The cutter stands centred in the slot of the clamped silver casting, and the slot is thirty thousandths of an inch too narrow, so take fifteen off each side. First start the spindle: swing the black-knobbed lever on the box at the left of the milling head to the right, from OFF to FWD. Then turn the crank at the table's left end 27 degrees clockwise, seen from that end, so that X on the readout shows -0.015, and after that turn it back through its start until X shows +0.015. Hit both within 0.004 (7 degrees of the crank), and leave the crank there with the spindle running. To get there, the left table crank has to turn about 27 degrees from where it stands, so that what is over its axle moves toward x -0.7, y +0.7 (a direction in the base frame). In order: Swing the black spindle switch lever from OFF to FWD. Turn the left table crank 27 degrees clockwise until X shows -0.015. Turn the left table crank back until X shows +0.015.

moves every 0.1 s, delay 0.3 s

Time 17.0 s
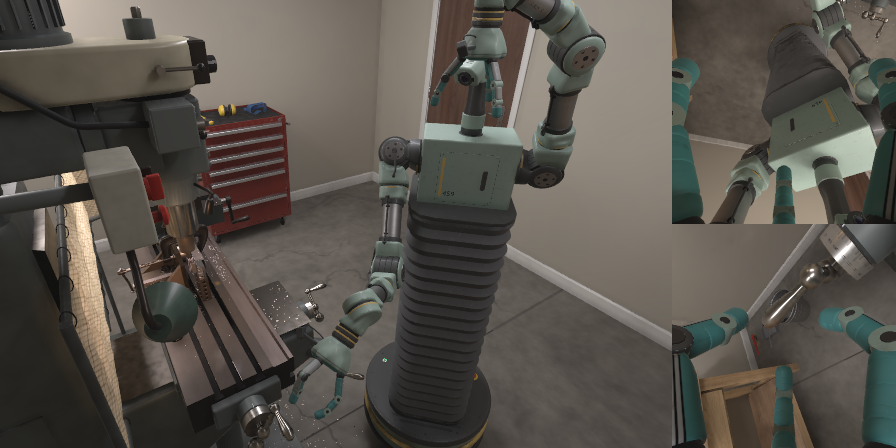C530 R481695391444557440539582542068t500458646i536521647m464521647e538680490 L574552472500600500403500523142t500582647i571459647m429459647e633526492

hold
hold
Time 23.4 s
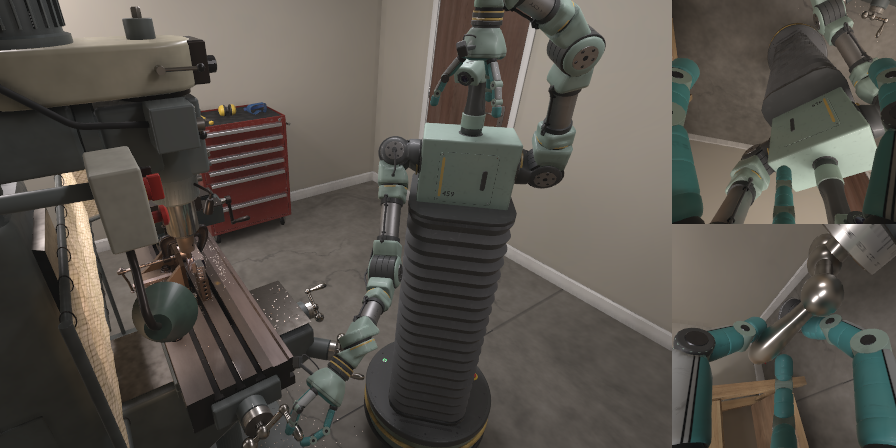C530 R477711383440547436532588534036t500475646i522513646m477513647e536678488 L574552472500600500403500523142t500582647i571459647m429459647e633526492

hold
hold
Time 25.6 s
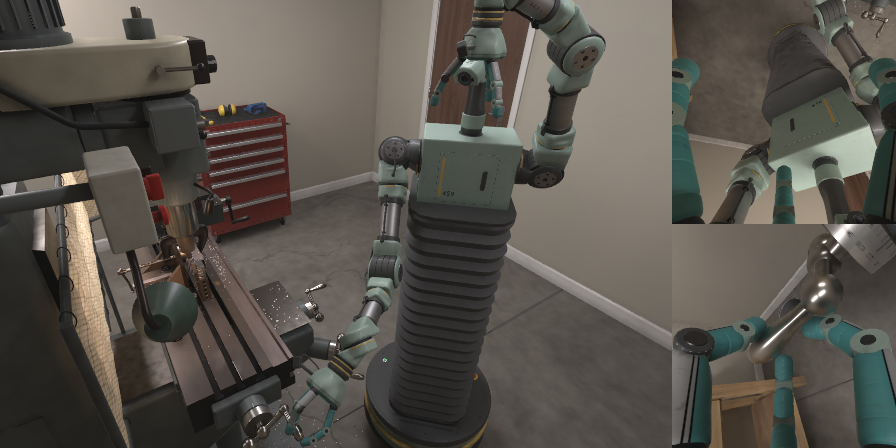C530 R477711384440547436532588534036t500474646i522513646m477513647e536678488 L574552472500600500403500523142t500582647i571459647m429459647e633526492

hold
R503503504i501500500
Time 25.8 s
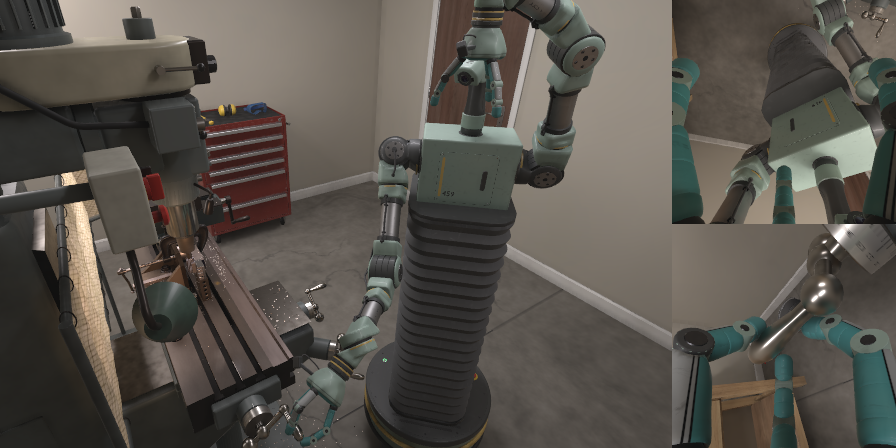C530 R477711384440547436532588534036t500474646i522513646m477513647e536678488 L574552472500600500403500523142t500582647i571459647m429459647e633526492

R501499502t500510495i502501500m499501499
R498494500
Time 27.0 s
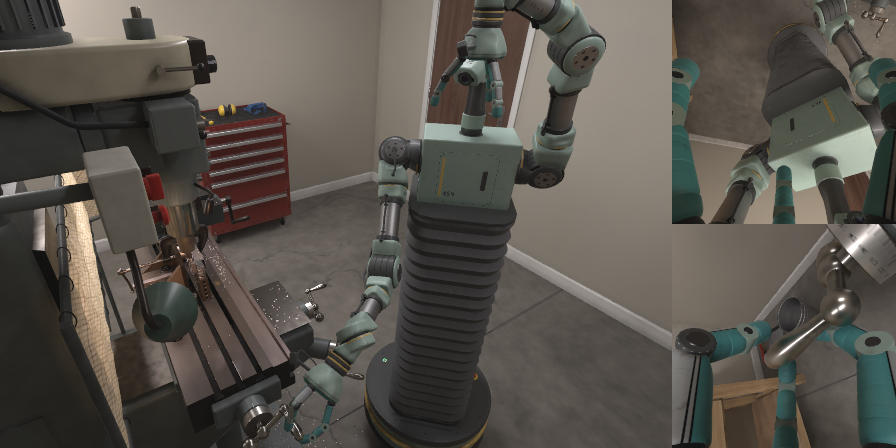C530 R476707383441550437535587536040t500477645i523519646m475519647e535677487 L575552472500600500403500523142t500582647i571459647m429459647e633526492

R486480494504499497500i503489500m503491498
R485481494504500497500i503488500m503490498
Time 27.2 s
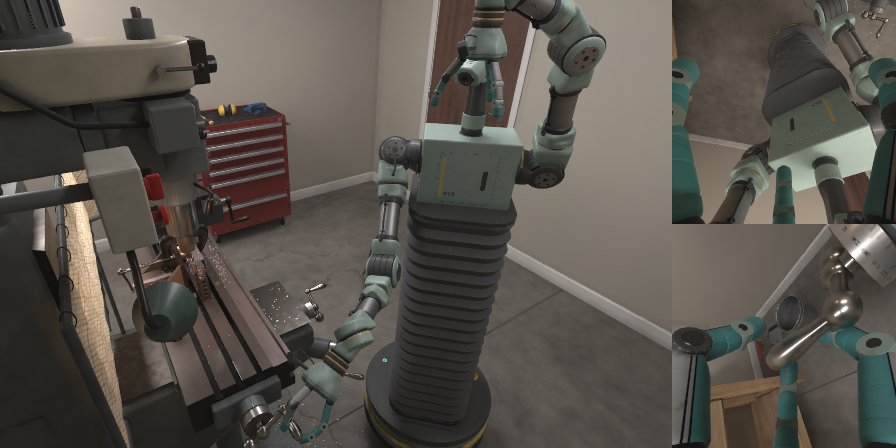C530 R475705382442552438536585538044t500473646i522521647m475520647e534675486 L575552472500600500403500522142t500582647i571459647m429459647e633526492

R484482493504500498500i503487499m503489498
R483483493504500498500i502489499m503489498
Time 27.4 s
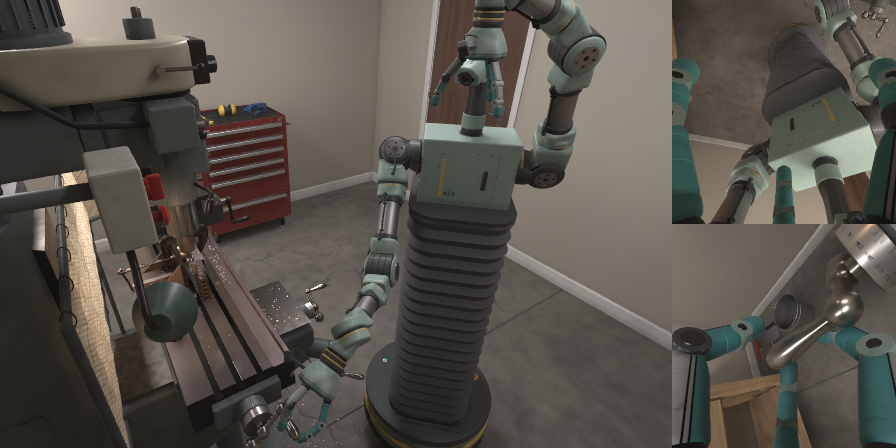C530 R474703381443555439538583540044t500472646i522521647m475520647e533673484 L575552472500600500403500523142t500582647i571459647m429459647e633526492

R482483493504500498500i502489499m503488498
R482484493504500497500i502488499m503488498
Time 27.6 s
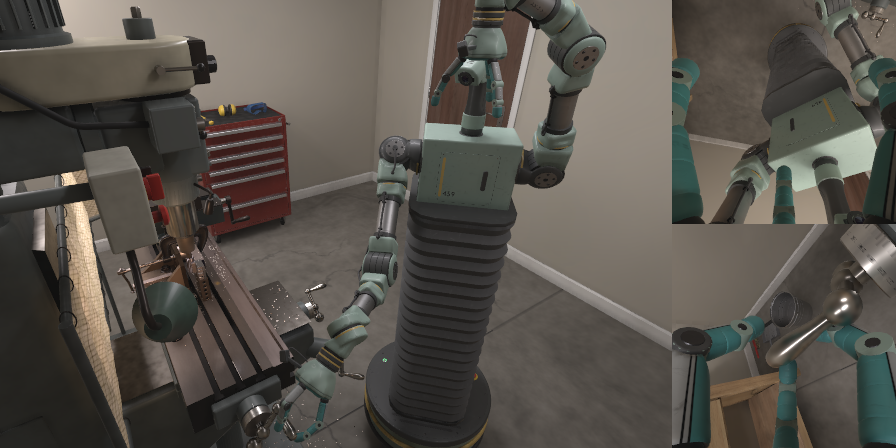C530 R472702380444558440540581542043t500472646i523520647m475519647e531671482 L575552472500600500403500523142t500582647i571459647m429459647e633526492

R483485494503500497500
R484486495503500498500i503487498m503489498
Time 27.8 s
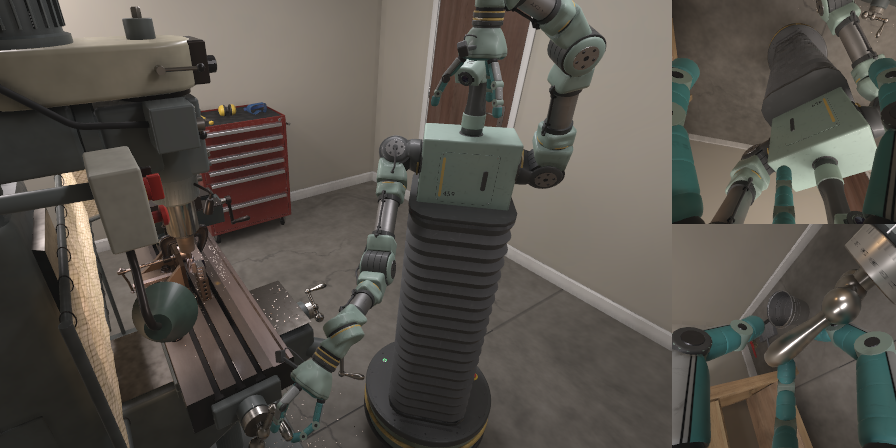C530 R471701379445560442542580544042t500472646i523519647m475517646e529668480 L575552472500600500403500523142t500582647i571459647m429459647e633526492

R485487496502500499500i503486498
R487488497502500500500m504489498
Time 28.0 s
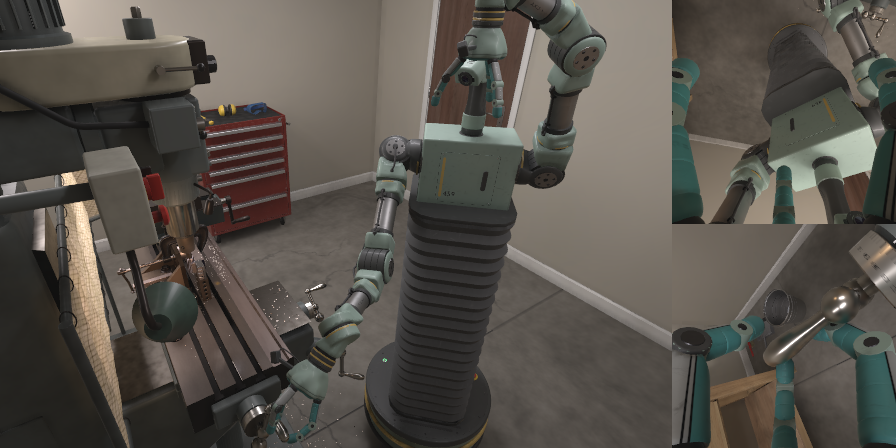C530 R469700378447563444544578546042t500472646i523518647m475515646e527665478 L575552472500600500403500523142t500582647i571459647m429459647e633526492

R489488498i504485497
R491489499500500501500
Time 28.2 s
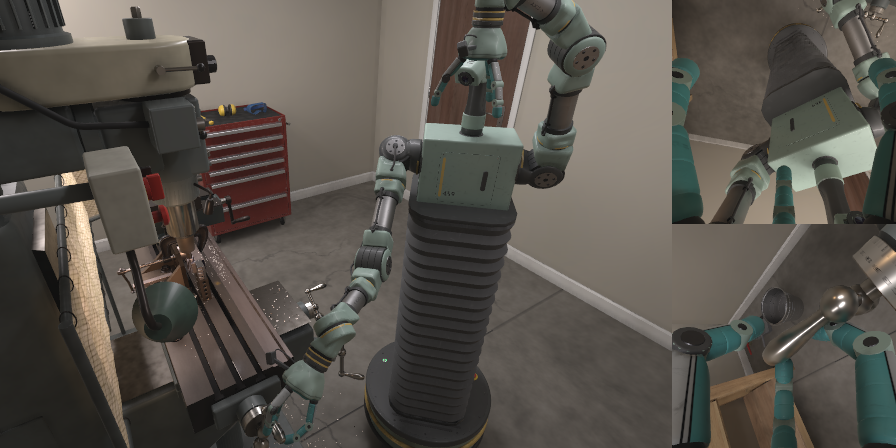C530 R467700378448565445545576547041t500472646i523518647m475514646e525662476 L575552472500600500403500523142t500582647i571459647m429459647e633526492

Ri504485497
Ri504484497m504492499
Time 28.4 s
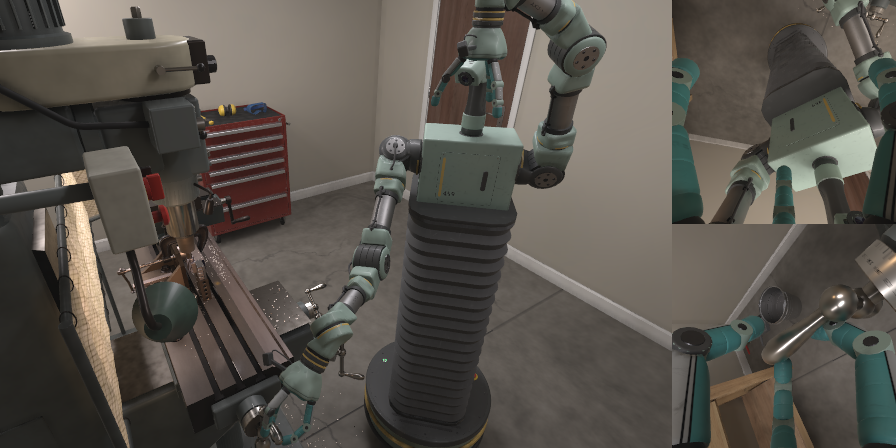C530 R467700377449567445546574548041t500472646i523517647m475513646e524660475 L575552472500600500403500523142t500582647i571459647m429459647e633526492

hold
Rm504493499
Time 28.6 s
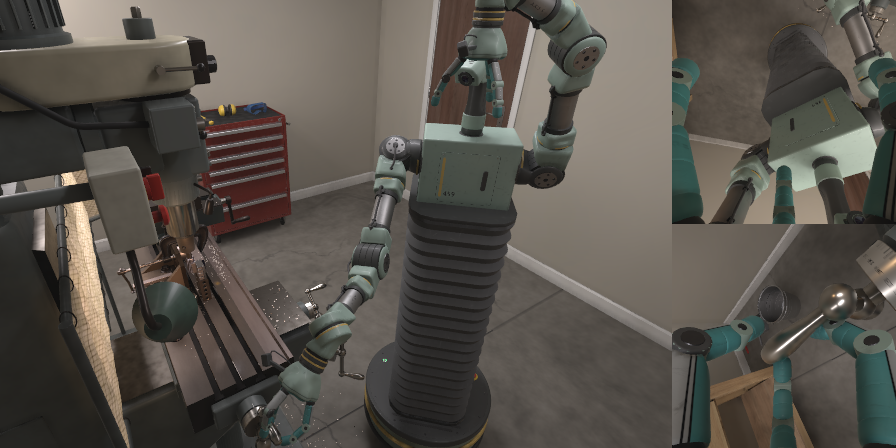C530 R466700377450567446546574549040t500472646i524516647m475512646e523658474 L575552472500600500403500523142t500582647i571459647m429459647e633526492

Ri503484497
Rm503494499
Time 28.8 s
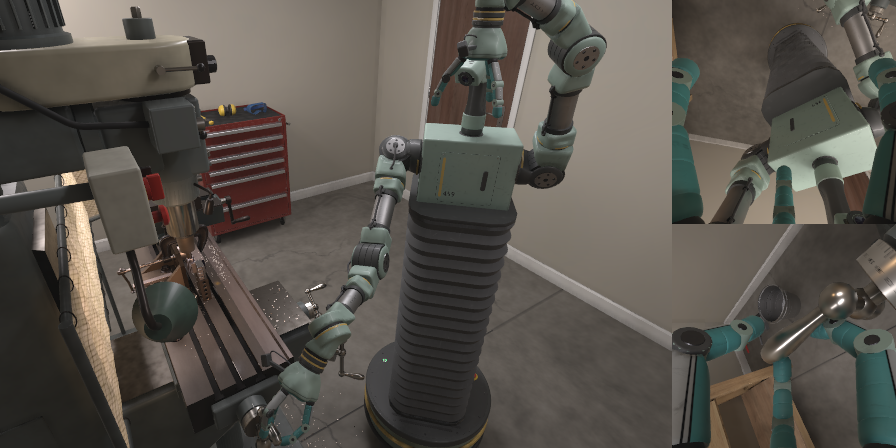C530 R466700377450567446547574549040t500472646i524516647m476512646e523658474 L575552472500600500403500523142t500582647i571459647m429459647e633526493

hold
Ri503484497m503495499
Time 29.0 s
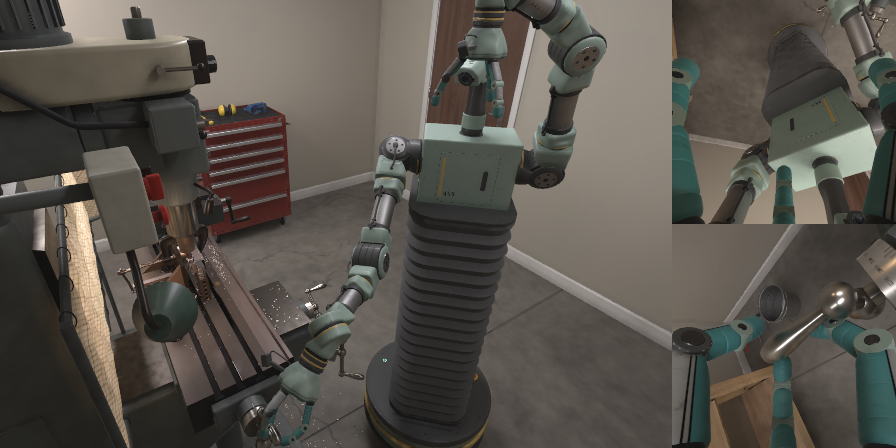C530 R466700377450567446547574549040t500472646i524515647m476512646e523658474 L575552472500600500403500523142t500582647i571459647m429459647e633526493

Ri503483497
hold
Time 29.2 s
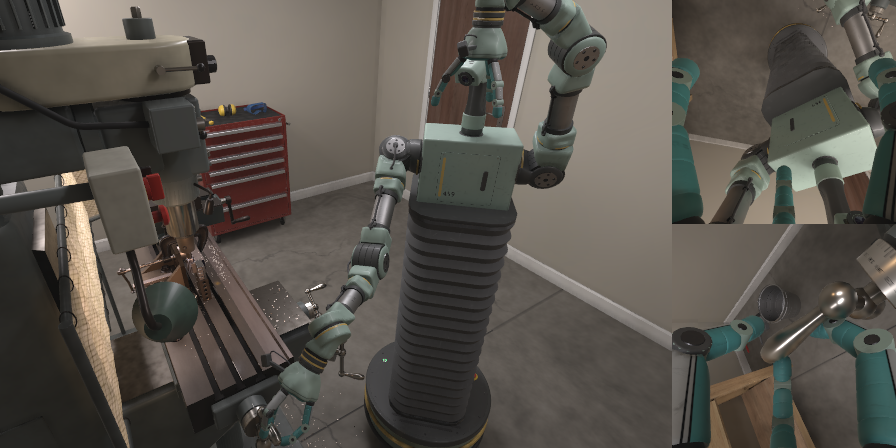C530 R466700377450568446547574549040t500472646i524515647m476512647e523658474 L575552472500600500403500523142t500582647i571459647m429459647e633526493

Rm503496499
hold
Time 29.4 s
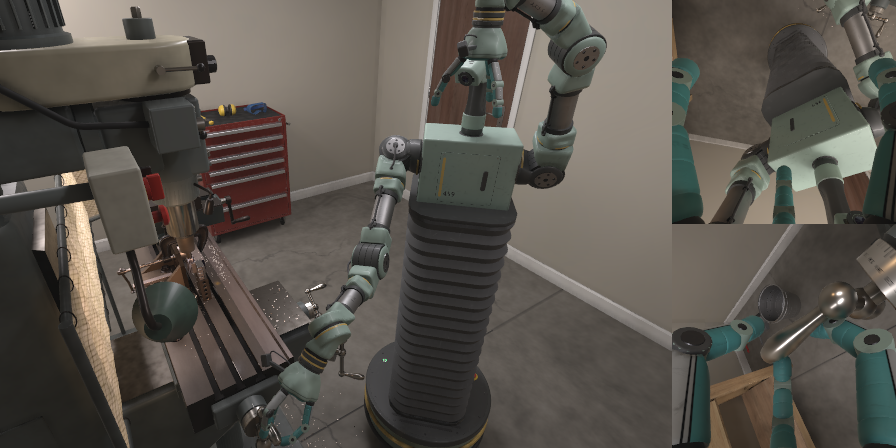C530 R466700377450567446547574549040t500472646i524515647m476512647e523658474 L575552472500600500403500523142t500582647i571459647m429459647e633526493

Ri503482497
Rm503496499
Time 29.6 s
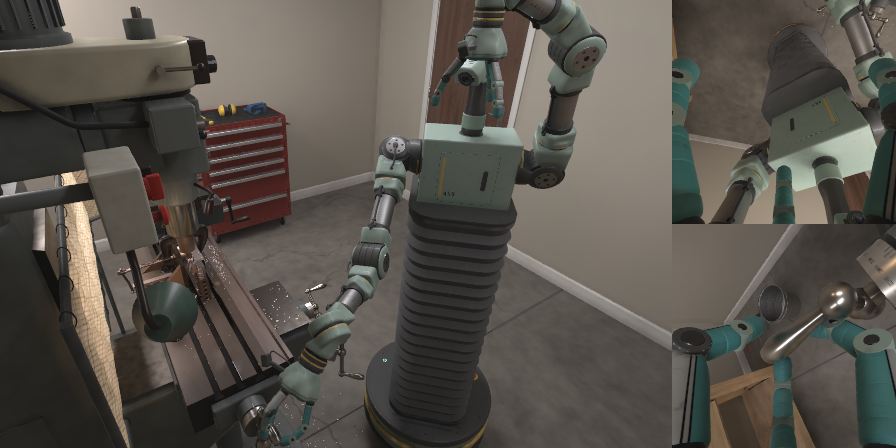C530 R466700377450568446547574549040t500472646i524515647m476512647e523658474 L575552472500600500403500523142t500582647i571459647m429459647e633526493

Rm503497499
hold
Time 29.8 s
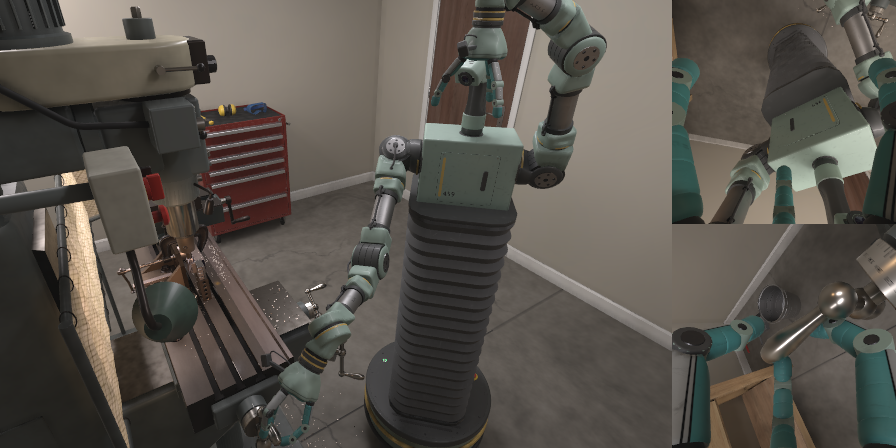C530 R466700377450567446547574549040t500472646i524515647m476513647e523658474 L575552472500600500403500523142t500582647i571459647m429459647e633526493

Ri503482496
Rm503497499
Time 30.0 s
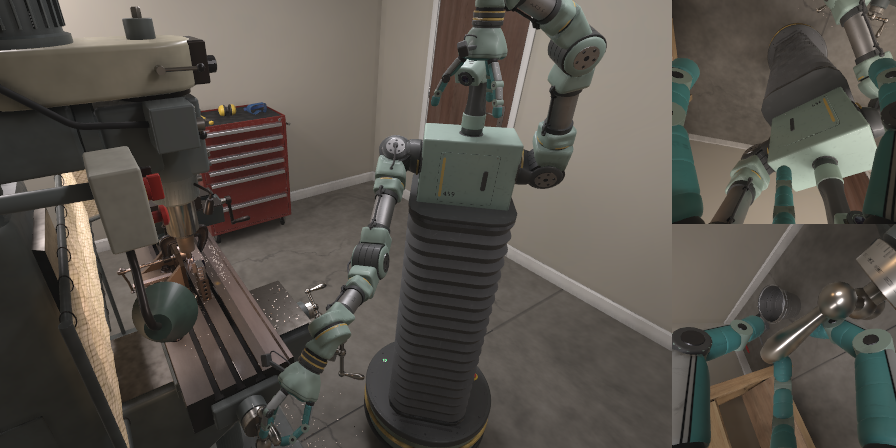C530 R466700377450567446547574548040t500472646i524515647m476513647e523658474 L575552472500600500403500523142t500582647i571459647m429459647e633526493

Ri504481496
Rm503498499
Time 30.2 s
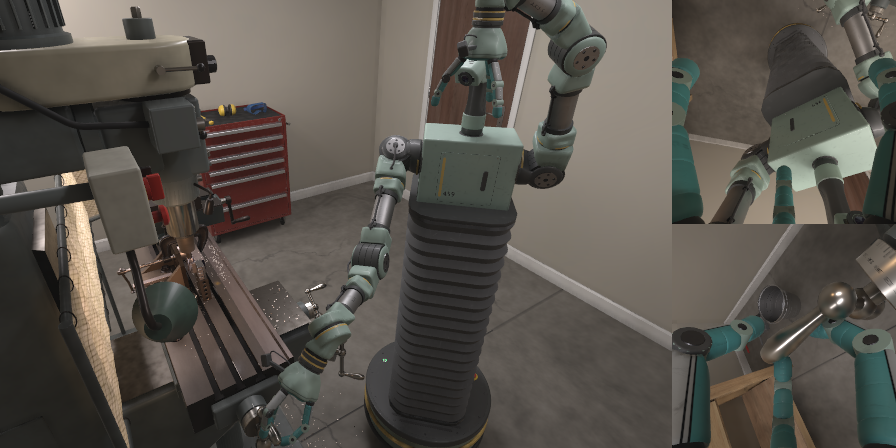C530 R466700377450567446547574548040t500472646i524515647m476513647e523658474 L575552472500600500403500523142t500582647i571459647m429459647e633526493

Ri504481496
hold
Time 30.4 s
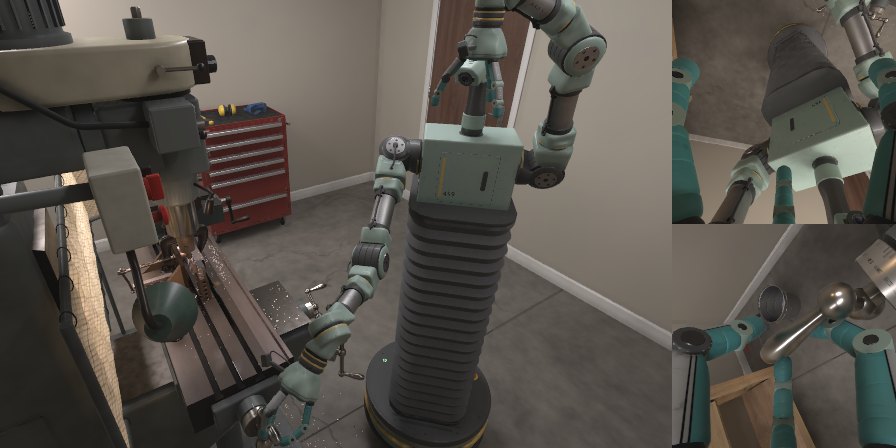C530 R466700377450567446547574548040t500472646i524515647m476513647e523658474 L575552472500600500403500523142t500582647i571459647m429459647e633526493

hold
Rm503498499
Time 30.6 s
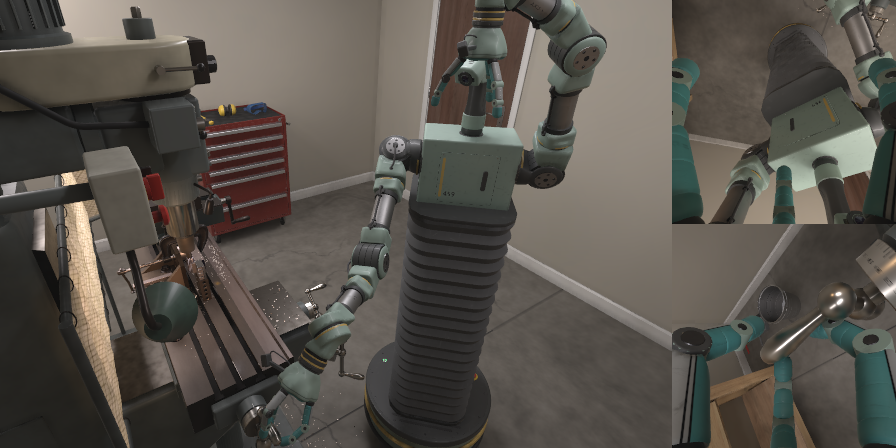C530 R466700377450567446547574548040t500472646i524515647m476513647e523658474 L575552472500600500403500523142t500582647i571459647m429459647e633526493

hold
Ri504480496
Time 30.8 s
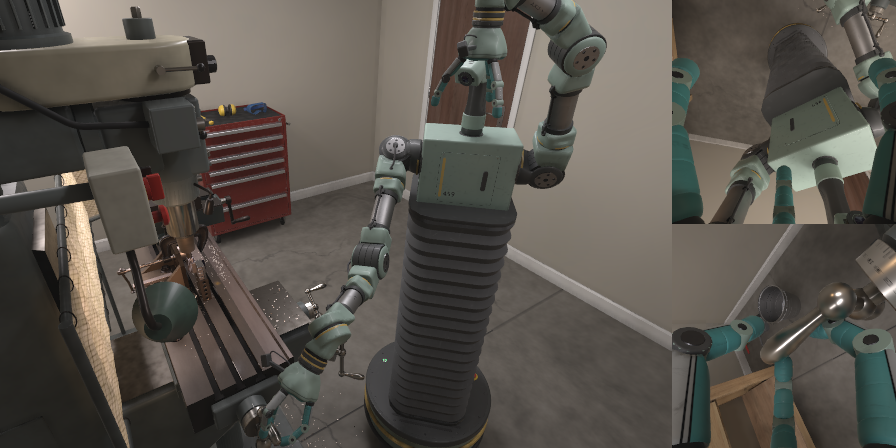C530 R466700377450567446547574548040t500472646i524515647m476513647e523658474 L575552472500600500403500523142t500582647i571459647m429459647e634526493

Ri505480496
hold
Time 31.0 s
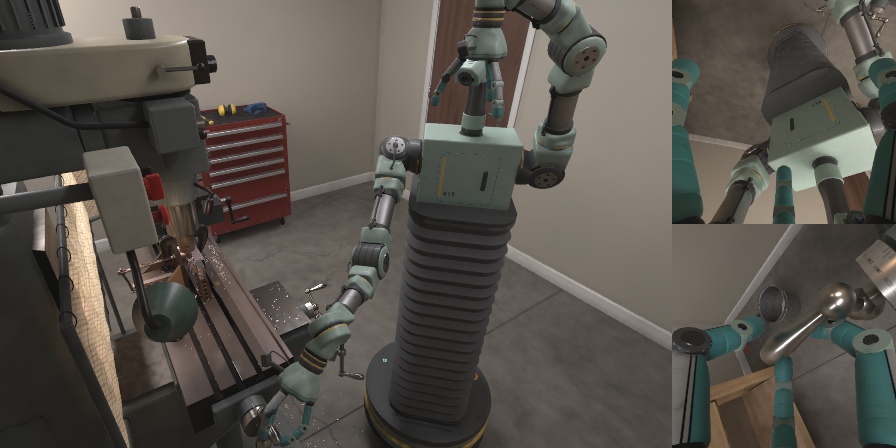C530 R466700377450567446547574548040t500472646i524515647m476514647e523658474 L575552472500600500403500523142t500582647i571459647m429459647e634526493

hold
Rm502498499
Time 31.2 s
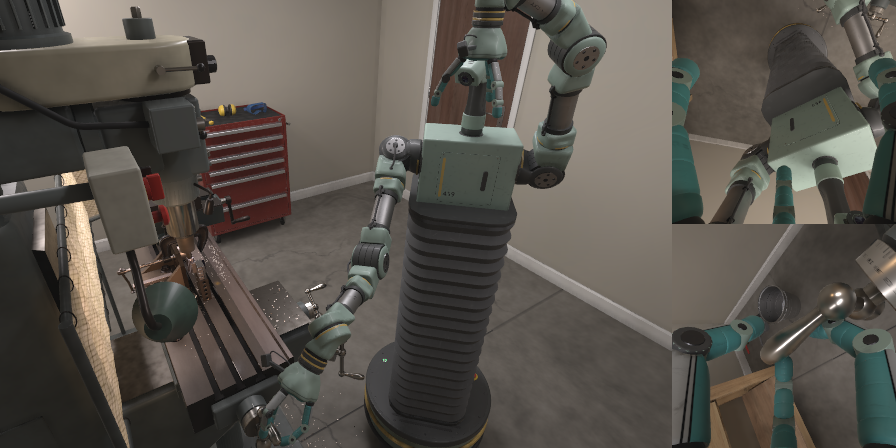C530 R466700377450567446547574548039t500472646i524515647m476514647e523658474 L575552472500600500403500523142t500582647i571459647m429459647e634526493

hold
Ri505480496
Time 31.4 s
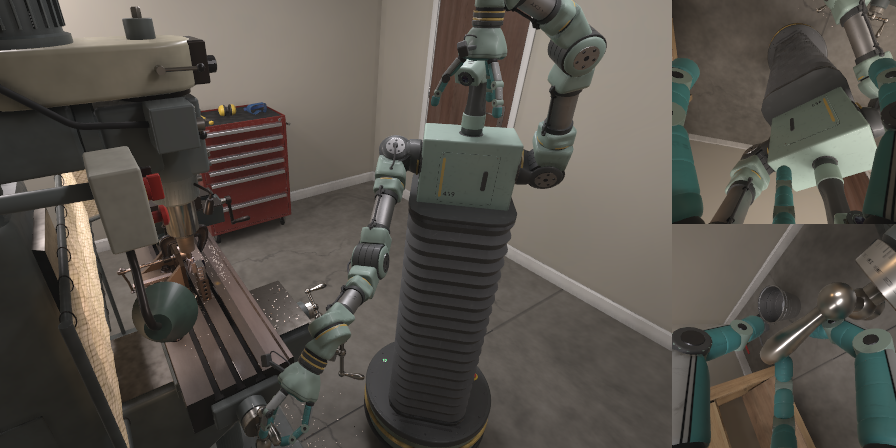C530 R466700377450567446547574548039t500472646i524515647m476514647e523658474 L575552472500600500403500523142t500582647i571459647m429459647e634526493

hold
Rm502499499
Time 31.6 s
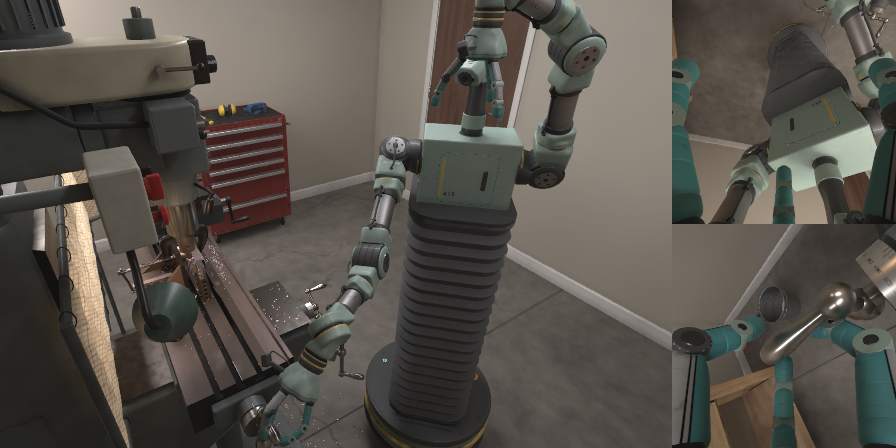C530 R466700377450567446547574548039t500472646i524515647m476514647e523658474 L575552472500600500403500523142t500582647i571459647m429459647e634526493

hold
Ri505479496
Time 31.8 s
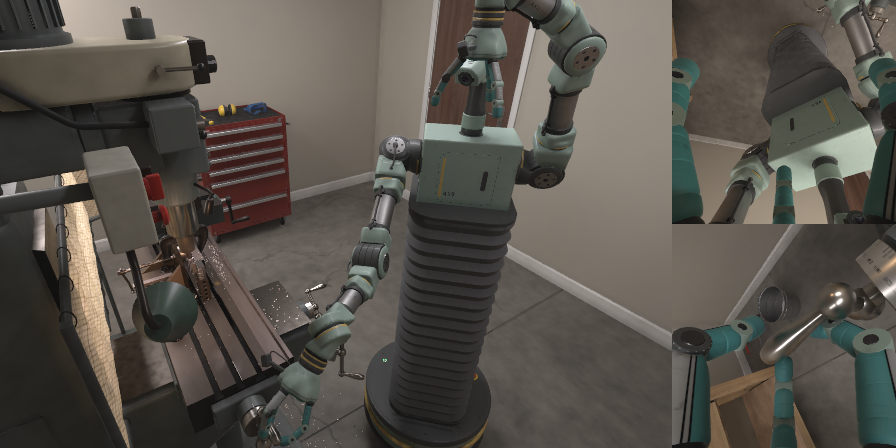C530 R466700377450567446547574548039t500472646i524515647m476514646e523658474 L575552472500600500403500523142t500582647i571459647m429459647e634526493

R495488502t500493500i512483496m495502499
R498489503t500484500i521488496m486508499
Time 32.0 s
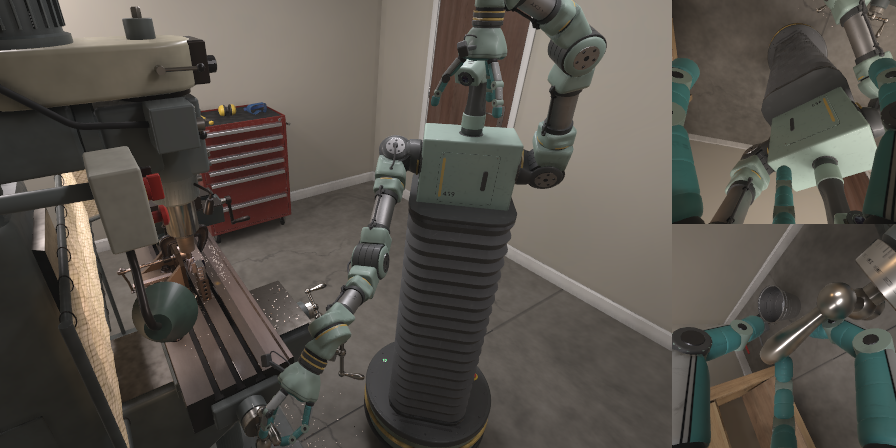C530 R466700377450567446547574548040t500472646i524515647m476514646e523658474 L575552472500600500403500523142t500582647i571459647m429459647e634526493

R503490506t500482500i527491496m480511499
R507488510i528492496m486508501
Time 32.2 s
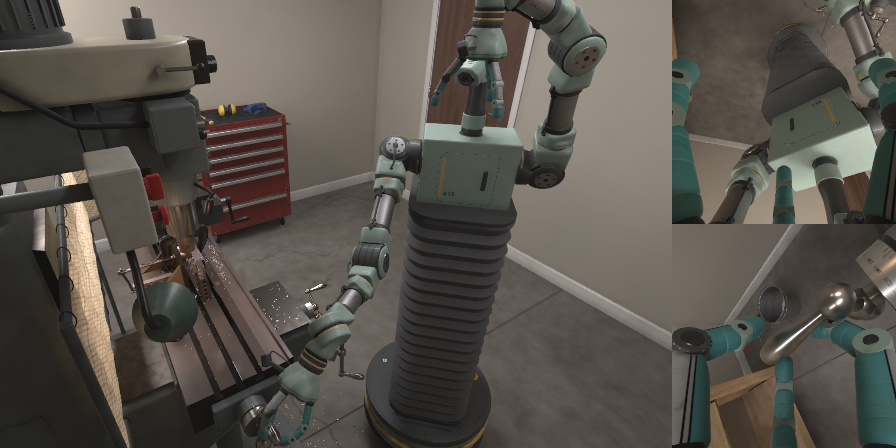C530 R466700377450567446547574548040t500472646i524515647m476514646e523658474 L575552472500600500403500523142t500582647i571459647m429459647e634526493

R511485515i525494497m494504501
R515480519501499502500i521494497
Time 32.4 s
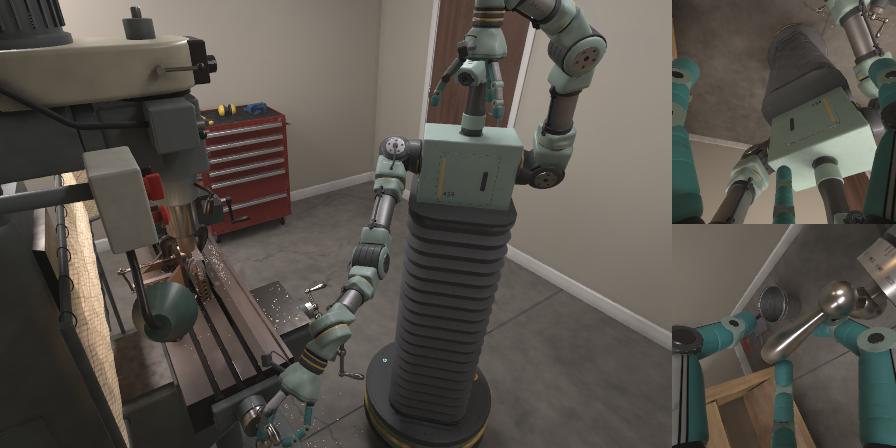C530 R467700376450567445547574548056t500461647i529516646m469518646e523658474 L575552472500600500403500523142t500582647i571459647m429459647e634526493

R518475524i517496498m501500500
R523472528i514497499e514523515
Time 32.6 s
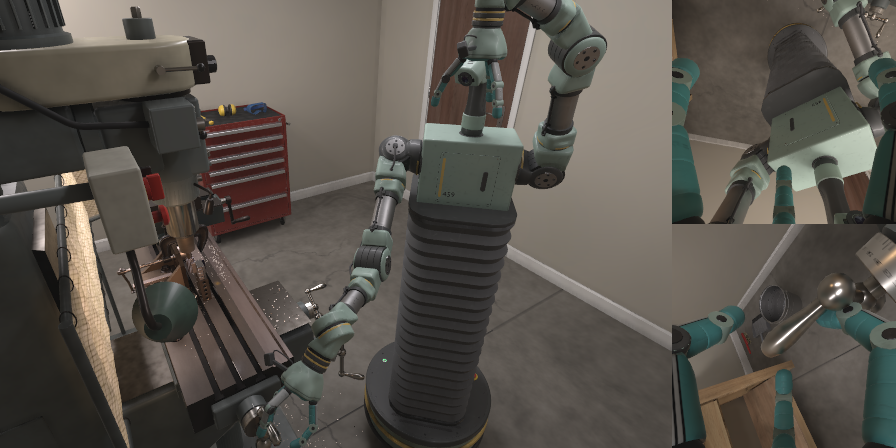C530 R468699377450567445547574547075t500454646i539516645m459524646e525660475 L575552472500600500403500523142t500582647i571459647m429459647e634526493

R529471530i502504501e516524516
R534470531i489510503e518523516
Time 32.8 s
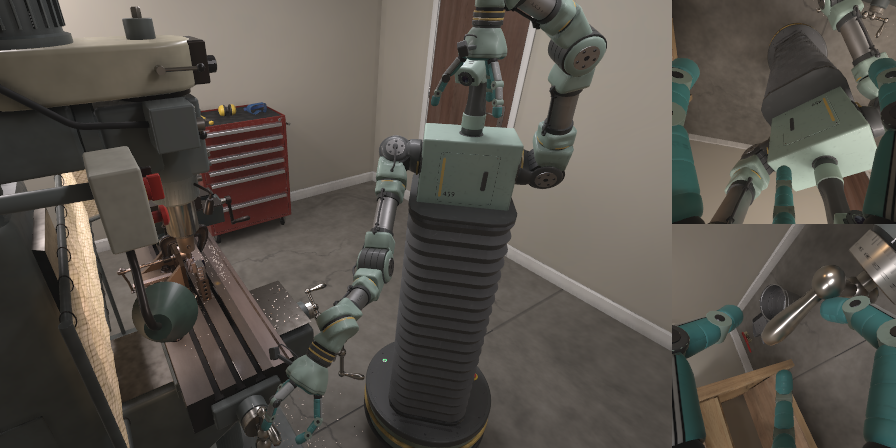C530 R471697380449566445547575547079t500453646i546515644m459524646e527664477 L575552472500600500403500523142t500582647i571459647m429459647e634526493

R534470530i486509503
R531473526i490505502
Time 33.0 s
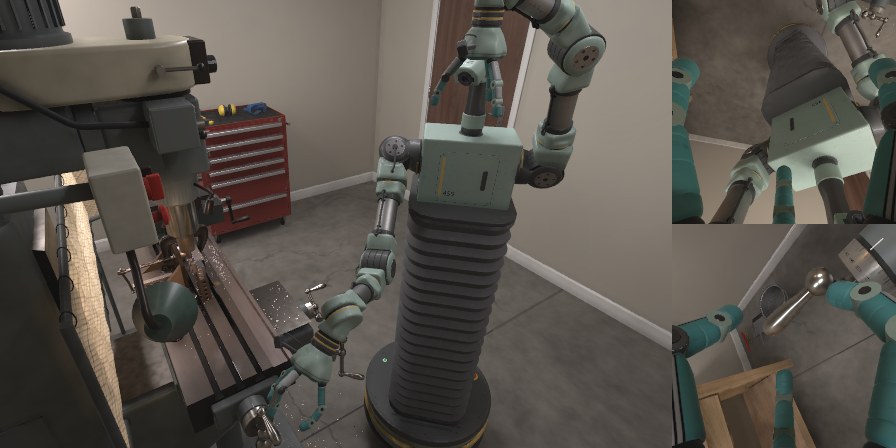C530 R473692384449566445546575548086t500453646i556512643m459524646e529667480 L574552473500600500403500523142t500582647i571459647m429459647e634526493

R524478521i494503501
R515486514
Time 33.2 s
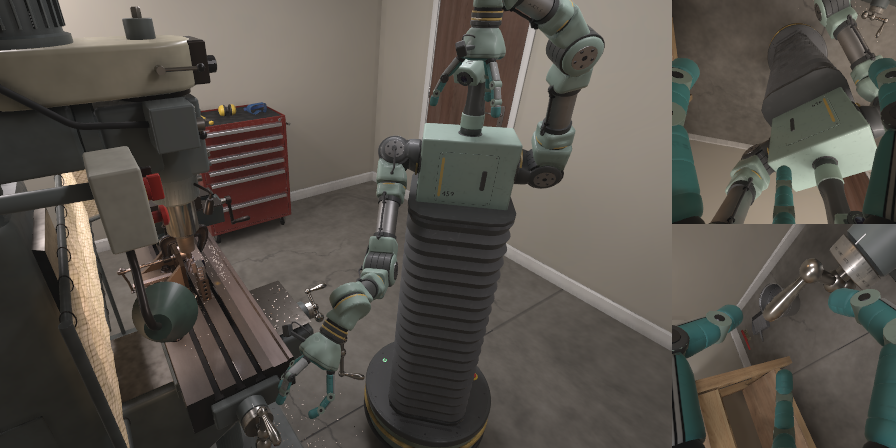C530 R478688389449566445545575548082t500453646i549519645m459524646e532671482 L574552472500600500403500523142t500582647i571459647m429459647e633526492

hold
hold
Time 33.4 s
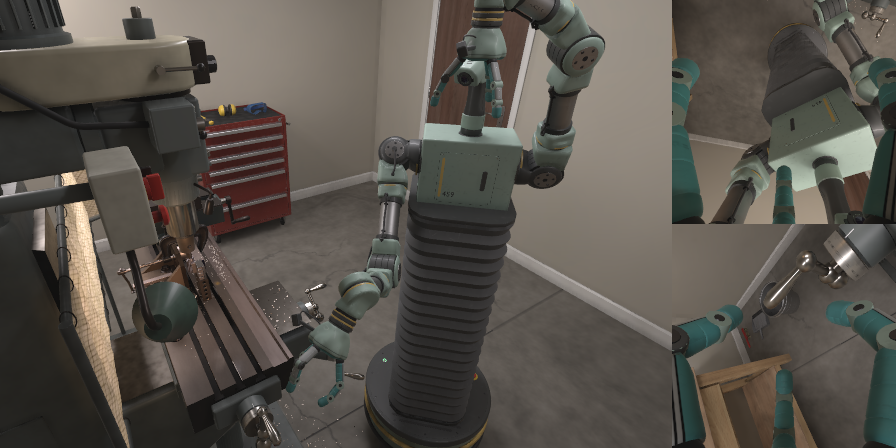C530 R483684392449566445545575549079t500453646i543522646m459524646e535674484 L575552472500600500403500522142t500582647i571459647m429459647e633526492

hold
hold
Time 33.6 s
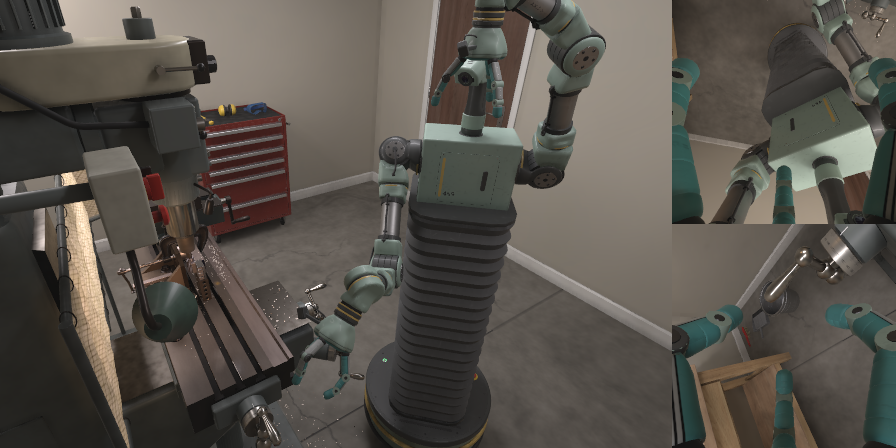C530 R485682394449566445545575548079t500453646i541524647m459524646e536676485 L575552472500600500403500522142t500582647i571459647m429459647e633526492

hold
hold
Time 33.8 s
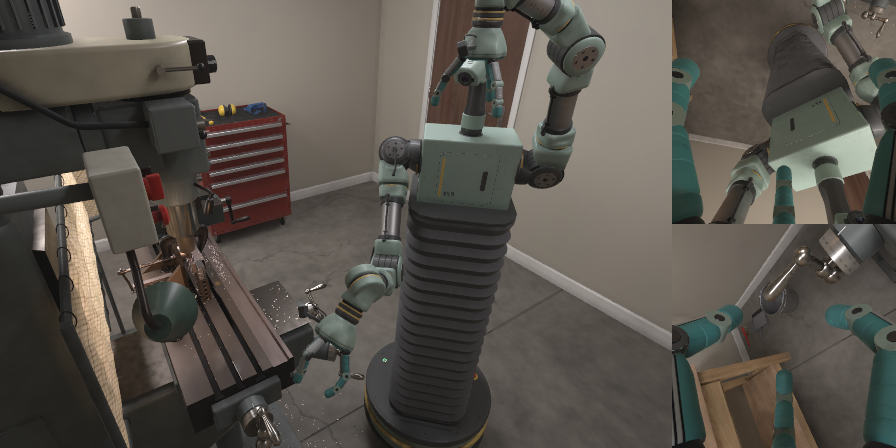C530 R485682395449566445545575549079t500453646i541524647m459524646e537676485 L575552472500600500403500522142t500582647i571459647m429459647e633526492

hold
hold
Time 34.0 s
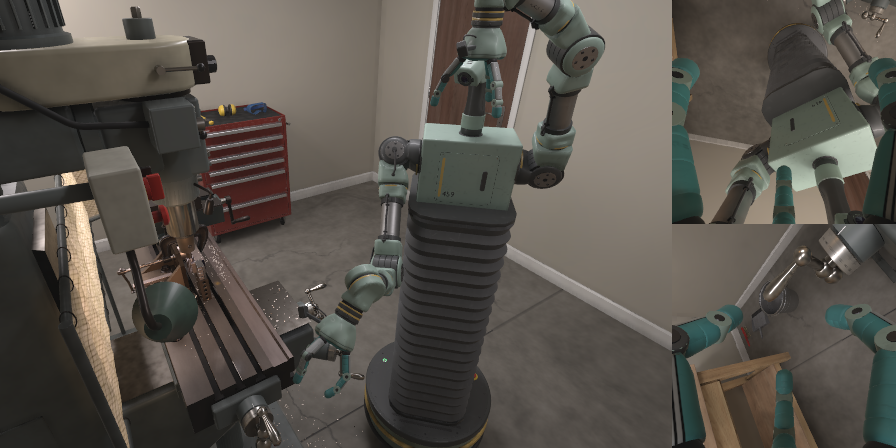C530 R485682395449567446545575549079t500453646i541524647m459524646e537676485 L574552472500600500403500522142t500582647i571459647m429459647e633526492

hold
hold
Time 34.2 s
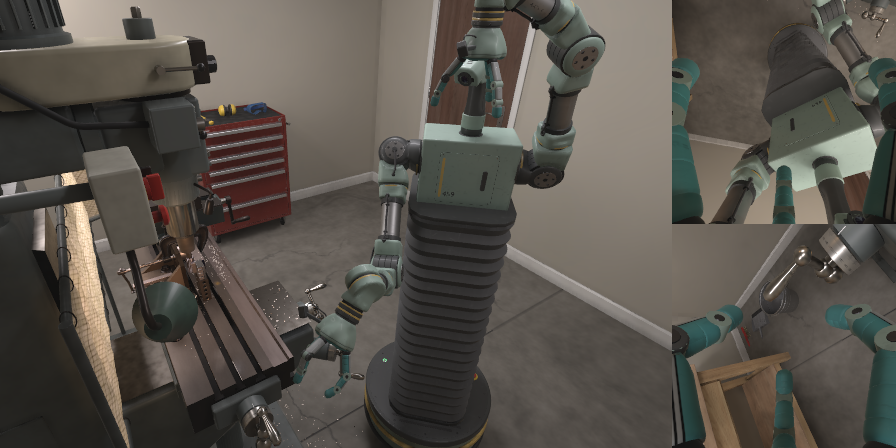C530 R485682395449566445545575549079t500453646i541524647m459524646e537676485 L575552472500600500403500522142t500582647i571459647m429459647e633526492

R501498501
hold
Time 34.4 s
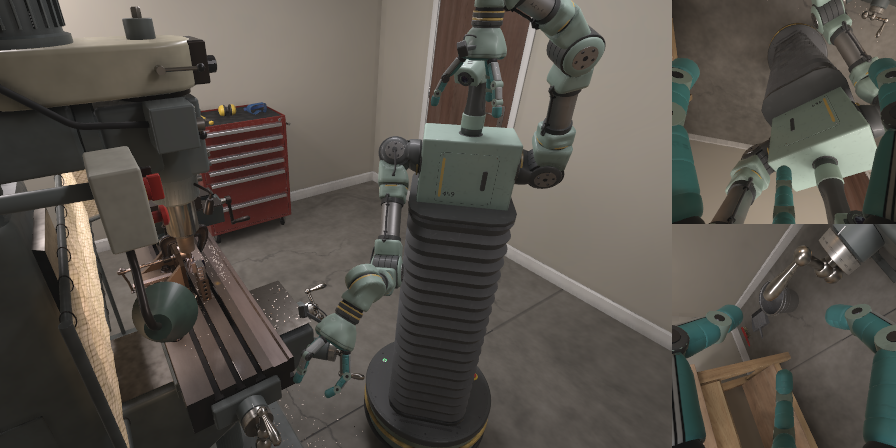C530 R485682395449566445545575549079t500453646i541524647m459524646e537676485 L575552472500600500403500522142t500582647i571459647m429459647e633526492

hold
hold
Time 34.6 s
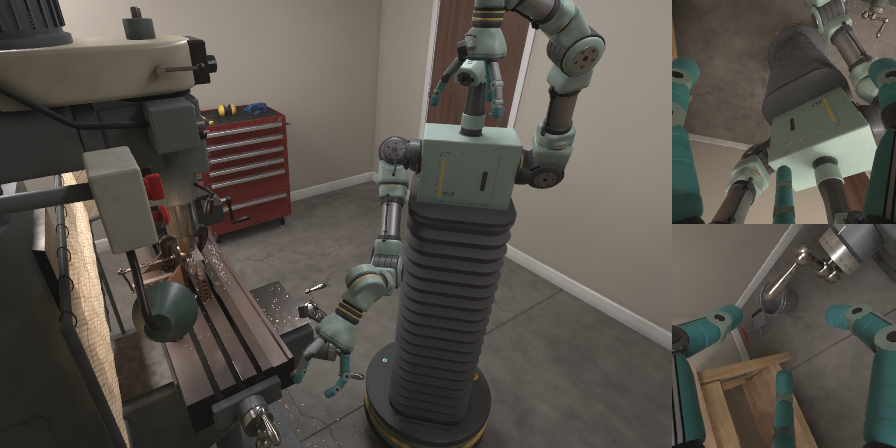C530 R485682395449567445545575549079t500453646i541524647m459524646e537676485 L575552472500600500403500522142t500582647i571459647m429459647e633526492

hold
hold
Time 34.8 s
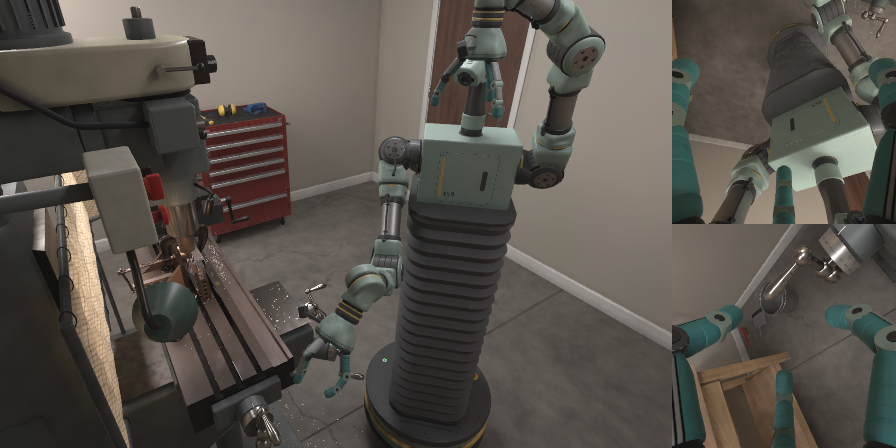C530 R485682395449567446545575549079t500453646i541524647m459524646e537676485 L575552472500600500403500523142t500582647i571459647m429459647e633526492

hold
hold
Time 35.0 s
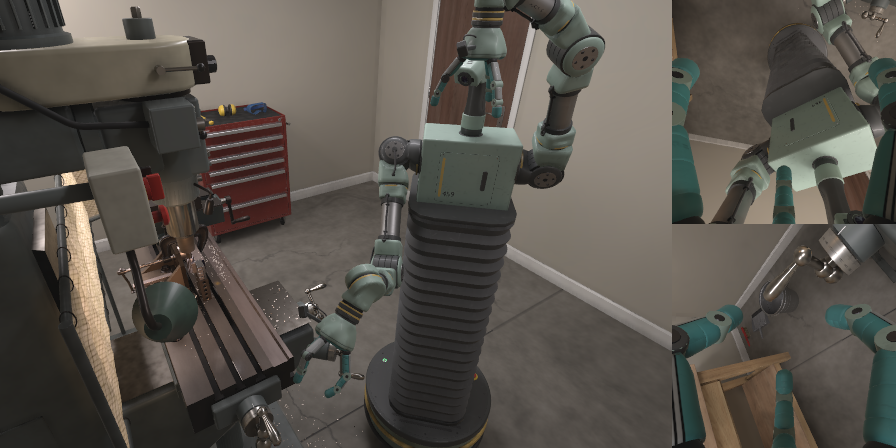C530 R485682395449566446545575549079t500453646i541524647m459524646e537676485 L575552472500600500403500523142t500582647i571459647m429459647e633526493

hold
hold
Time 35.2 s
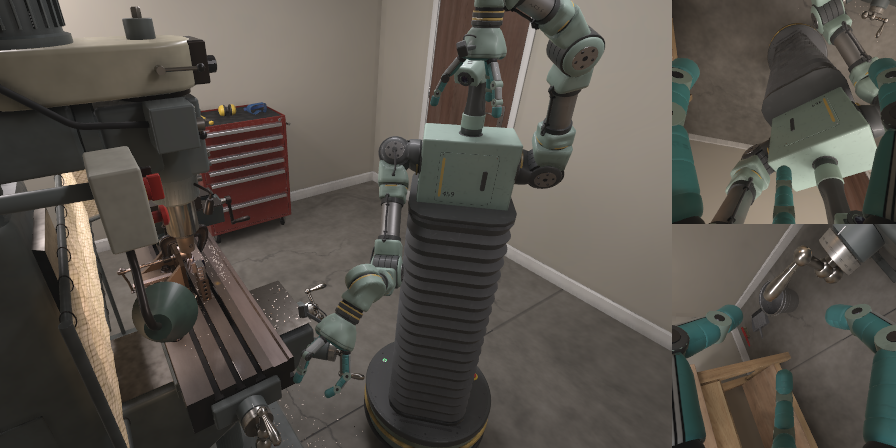C530 R485682395449566445545575549079t500453646i541524647m459524646e537676485 L574552472500600500403500523142t500582647i571459647m429459647e633526493

hold
hold
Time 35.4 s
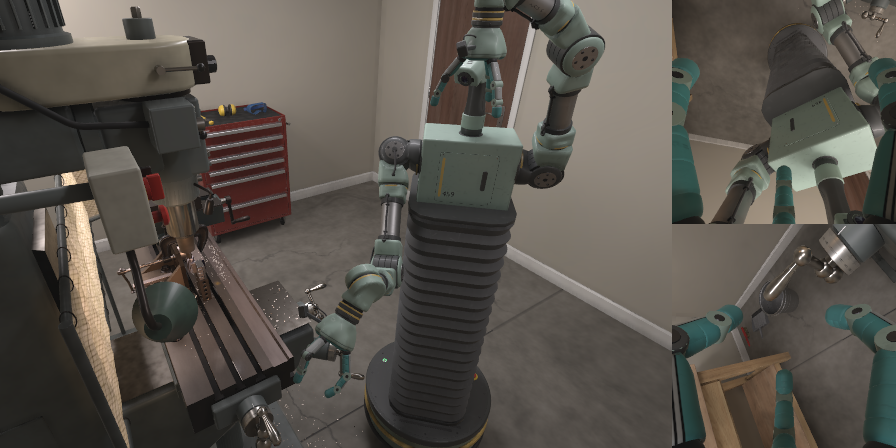C530 R485682395449566445545575549079t500453646i541524647m459524646e537676485 L574552472500600500403500523142t500582647i571459647m429459647e633526493

hold
hold
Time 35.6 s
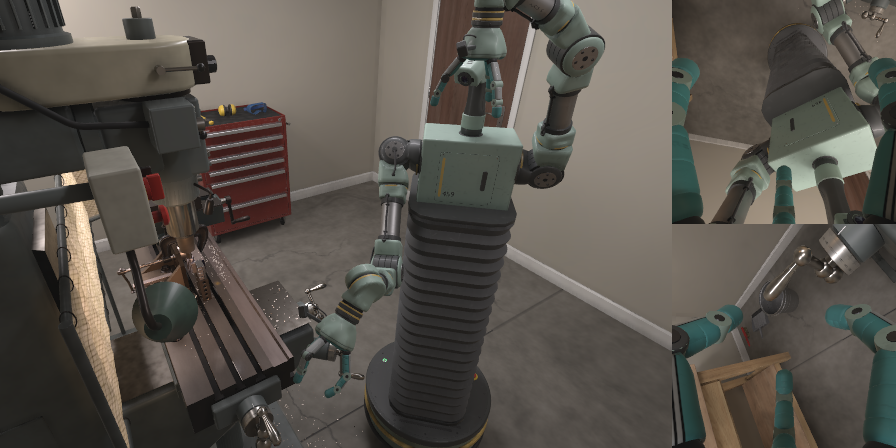C530 R485682395449566445545575549079t500453646i541524647m459524646e537676485 L574552472500600500403500523142t500582647i571459647m429459647e633526492

hold
hold
